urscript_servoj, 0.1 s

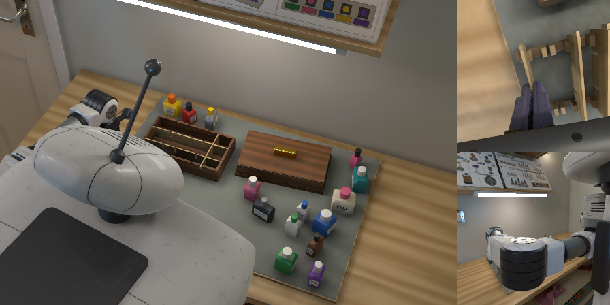R joints -106 96 91 110 84 87 -12, 536 366 49, 0 0 -100, 15 -99 0, 2. Torso joints 620. Base. Camera -230 -414 1303, 58 33 -75, 51 -86 1
servoj([-1.8503, 1.6806, 1.5910, 1.9152, 1.4702, 1.5141, -0.2087])
rq_move(250)
set_torso([0.620])
set_base([0.000, 0.000, 0.0000])

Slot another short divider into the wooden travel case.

servoj([-1.8507, 1.6837, 1.5868, 1.9149, 1.4657, 1.5169, -0.2083])
rq_move(255)
set_base([0.000, 0.000, -0.0001])
